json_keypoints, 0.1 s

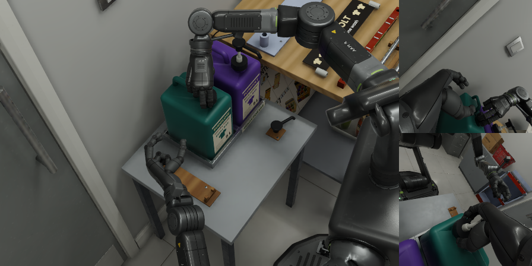R 555 -226 266, 2 1 -100, -35 94 0, 42, tips 15 16 125, 24 73 125, 6 73 125, -10 40 61, -21 40 55. L 562 -14 330, 13 -99 0, -99 -13 0, 50, tips 15 -14 124, 24 -79 126, 6 -80 126, -10 -40 66, -21 -39 60. Base. Camera 127 541 1397, 29 -47 -83, -91 -41 -8
{"right": {"points": [552.5, -227.2, 386.4, 566.1, -255.3, 266.4, 544.2, -197.1, 266.4], "thumb": [14.5, 15.9, 124.6], "index": [24.1, 73.4, 125.5], "middle": [6.4, 72.7, 125.3], "ring": [-9.7, 40.2, 60.9], "little": [-20.9, 40.3, 55.0]}, "left": {"points": [546.7, 105.4, 330.1, 527.2, -18.1, 330.1, 596.8, -9.1, 329.9], "thumb": [15.0, -14.2, 124.3], "index": [23.6, -79.2, 125.6], "middle": [6.5, -79.5, 125.5], "ring": [-10.0, -40.3, 65.8], "little": [-21.2, -39.4, 59.5]}, "base": [0.0, 0.0, 0.000]}

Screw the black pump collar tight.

{"right": {"points": [553.1, -227.3, 386.2, 553.1, -250.2, 266.0, 558.5, -202.8, 266.5], "thumb": [16.6, 38.5, 120.0], "index": [22.6, 61.4, 123.3], "middle": [6.1, 61.7, 122.2], "ring": [-9.8, 40.2, 58.8], "little": [-20.9, 40.3, 53.3]}, "left": {"points": [546.6, 105.1, 330.1, 527.0, -18.4, 330.0, 596.9, -9.4, 329.8], "thumb": [15.1, -13.8, 124.3], "index": [23.5, -79.0, 125.5], "middle": [6.4, -79.3, 125.5], "ring": [-10.0, -40.2, 65.7], "little": [-20.9, -39.4, 59.6]}, "base": [-0.1, 0.2, 0.000]}
